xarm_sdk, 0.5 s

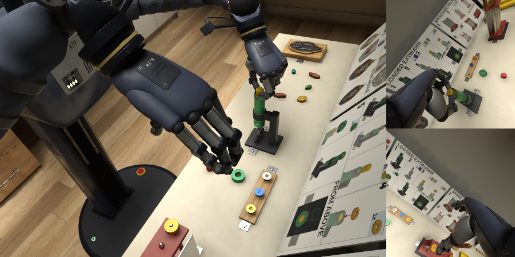R 578 -188 1194, 0 0 -100, 100 0 0, 96, tips 15 -12 123, 21 106 124, 4 106 125, -13 107 122, -28 104 102. L 565 146 995, 0 0 -100, -77 64 0, 6, tips 18 -32 107, 18 -60 109, 7 -45 63, -10 -43 56, -22 -42 51. Camera 736 -403 1489, -41 56 -72, 88 45 -15
right.set_servo_cartesian([578.0, -188.2, 1194.1, -180.0, 0.0, 90.0])
right.set_gripper_position(850)
right.move_thumb(14.9, -12.0, 123.1)
right.move_index(21.1, 105.6, 124.2)
right.move_middle(3.9, 106.3, 125.3)
right.move_ring(-12.6, 106.7, 121.6)
right.move_little(-28.2, 104.4, 102.2)
left.set_servo_cartesian([564.7, 145.6, 994.9, 180.0, 0.1, -129.9])
left.set_gripper_position(50)
left.move_thumb(17.7, -31.7, 106.6)
left.move_index(18.2, -60.3, 108.7)
left.move_middle(6.5, -44.5, 62.6)
left.move_ring(-9.6, -42.6, 56.2)
left.move_little(-21.9, -41.8, 50.7)

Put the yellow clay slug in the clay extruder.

right.set_servo_cartesian([578.1, -188.2, 1194.0, -179.9, 0.0, 90.0])
left.set_servo_cartesian([564.8, 145.6, 994.9, 180.0, 0.1, -129.9])
left.set_gripper_position(164)
left.move_thumb(16.6, -21.9, 106.6)
left.move_index(17.2, -71.3, 107.6)
left.move_middle(6.5, -43.5, 67.6)
left.move_ring(-9.5, -41.7, 59.3)
left.move_little(-21.9, -39.8, 54.7)
